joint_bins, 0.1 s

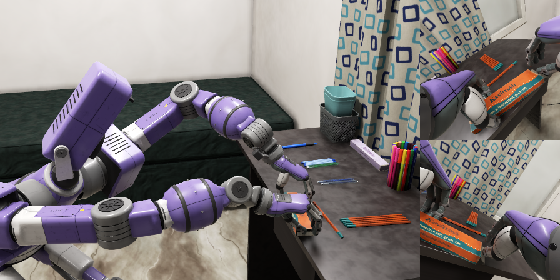R joints 144 -18 -90 40 -122 36 -134, 754 277 33, 38 32 -87, 75 45 49, 11, tips 15 34 125, 21 60 125, 4 60 125, -12 60 122. L joints 15 123 27 93 91 -49 60, 665 392 16, 11 -14 -98, -89 -46 -4, 41, tips 15 -17 124, 21 -73 125, 4 -71 125, -12 -68 121. Torso joints 83. Camera 1115 -699 729, -51 76 -41, 83 55 -1

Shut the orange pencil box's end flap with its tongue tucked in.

128 128 128 128 128 128 129 31 128 128 128 128 128 128 128 128 128 128 128 128 128 128 128 128 128 128 128 68 128 128 128 128 128 128 128 128 128 128 128 128 128
